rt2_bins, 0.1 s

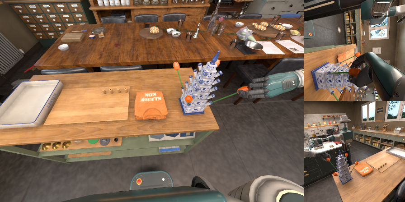R 405 -429 282, 56 43 -71, -50 86 13, 23, tips 15 27 124, 24 63 126, 6 67 125, -11 43 55, -22 42 51. Base. Camera 125 -12 641, 59 -4 -81, -7 -100 0

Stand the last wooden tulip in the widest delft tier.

0 130 130 123 127 128 128 234 128 128 128 128 128 128 128 128 128 128 128 128 128 128 128 128 128 128
